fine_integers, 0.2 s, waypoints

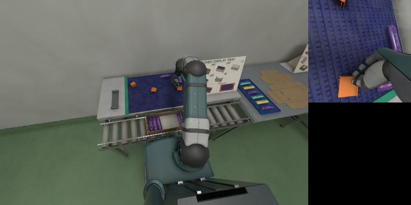R 651 -134 893, -39 -39 -84, 69 48 -54, 0, tips 15 38 124, 21 53 125, 4 51 125. Base. Head -7 56. Camera 11 164 1610, 56 -7 -83, -12 -99 0
65142,-13405,89294,-12789,-25477,8100,0,1468,3759,12427,2133,5272,12472,386,5101,12477,0,0,0,-1209,9759

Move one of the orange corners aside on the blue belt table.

65129,-13398,89234,-12782,-25483,8075,416,1468,3459,12326,2133,5672,12472,386,5501,12477,1,1,-2,-1209,9756
